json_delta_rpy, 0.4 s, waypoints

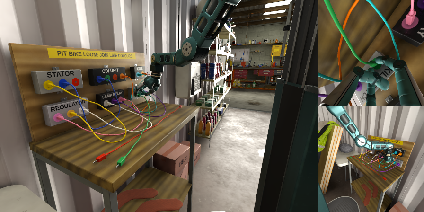R 559 -319 78, 75 -9 -66, 65 -8 75, 32, tips 0 30 106, 19 11 152, -19 11 152. Base. Camera 203 560 267, 25 -93 -27, -97 -25 -2

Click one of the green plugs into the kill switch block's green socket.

{"arm": {"position": {"x": -17.1, "y": 9.3, "z": -3.5}, "rotation": {"roll": 0.4, "pitch": 0.7, "yaw": -7.7}, "thumb": {"thumb_x": 0.0, "thumb_y": 0.0, "thumb_z": -0.7}, "index": {"index_x": -0.3, "index_y": 0.3, "index_z": 0.0}, "middle": {"middle_x": 0.4, "middle_y": -0.1, "middle_z": -0.6}}, "base": {"forward": 0.1, "left": 0.0, "turn_left": 0.0}}
